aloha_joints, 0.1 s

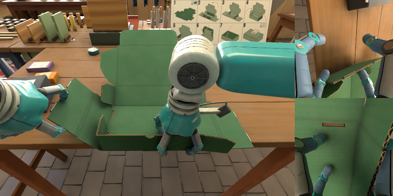R joints 47 22 -70 95 50 -87 -60, 357 -68 14, 1 0 -100, -74 68 0, 72, tips 0 -45 123, 41 0 123, 0 40 123, -38 0 122. L joints 19 36 -53 133 -2 -105 -69, 366 220 109, 59 20 -78, 47 70 54, 81, tips 0 47 123, 46 0 123, 0 -47 123, -47 0 123. Torso joints 534. Base. Head 0 42. Camera 158 0 335, 74 0 -67, 0 -100 0
[0.331, 0.630, -0.925, 2.314, -0.036, -1.837, -1.210, 0.64, 0.000, 0.047, 0.123, 0.046, 0.000, 0.123, 0.000, -0.047, 0.123, -0.047, 0.000, 0.123, 0.817, 0.392, -1.230, 1.663, 0.877, -1.522, -1.054, 0.57, 0.000, -0.045, 0.123, 0.041, 0.000, 0.123, 0.000, 0.040, 0.123, -0.038, 0.000, 0.122, 0.534, 0.000, 0.000, 0.000, 0.000, 0.731]

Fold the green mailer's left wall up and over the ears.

[0.321, 0.695, -0.785, 2.349, 0.206, -1.730, -1.265, 0.62, 0.000, 0.047, 0.123, 0.047, 0.000, 0.123, 0.000, -0.045, 0.123, -0.046, 0.000, 0.123, 0.805, 0.392, -1.230, 1.637, 0.896, -1.503, -1.079, 0.56, 0.000, -0.043, 0.123, 0.040, 0.000, 0.123, 0.000, 0.040, 0.123, -0.042, 0.000, 0.123, 0.533, 0.000, 0.000, 0.000, -0.001, 0.731]
